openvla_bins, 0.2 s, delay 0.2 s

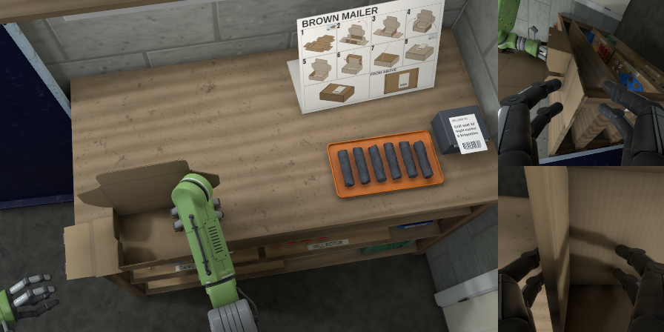R -142 144 1416, -4 31 95, -97 22 -12, 90, tips 18 -53 147, 18 53 146, -18 53 147, -18 -52 147. L -520 327 1334, 85 -28 44, -16 66 74, 53, tips 18 35 147, 18 -34 147, -18 -34 147, -18 34 147. Base. Camera 2204, -1 -37 -93

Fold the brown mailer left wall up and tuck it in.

128 128 128 122 128 127 152 128 128 128 128 128 128 128 128 128 128 128 128 134 128 147 140 126 135 99 128 129 128 128 125 129 128 125 129 128 131 129 128 128 128
